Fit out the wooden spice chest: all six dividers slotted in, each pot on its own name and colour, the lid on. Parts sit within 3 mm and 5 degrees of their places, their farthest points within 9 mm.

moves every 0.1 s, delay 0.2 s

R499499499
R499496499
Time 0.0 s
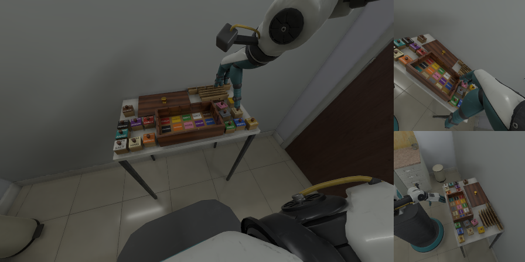C550 R525560334499600500465500594096t515488623i521606624m504606625r487607622l472604602e592489263

R499490499e503495500
R499482499e502485499
R498475499e501477499
R498471499e501476498
R498473499e502477499
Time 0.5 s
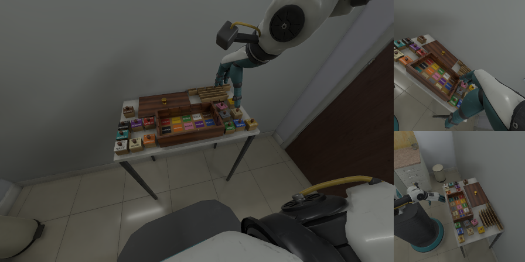C550 R525559335499600500465500594096t515488623i521606624m504606625r487607622l472604602e591487263

R499474500e502478500
R499477500e502478501
R499477500e502478501
R498478500e502478502
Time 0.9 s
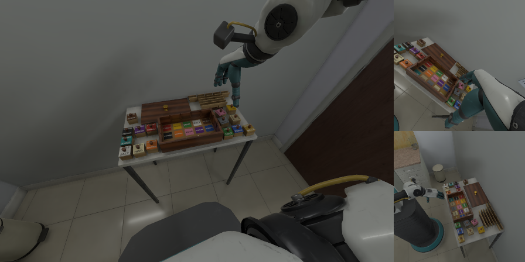C549 R524558338499600500465500594096t515488623i521606624m504606625r487607622l472604602e590487264

R498477500e502478501
R498478500e502479502
R498478500e503479502
R498479500e503479502
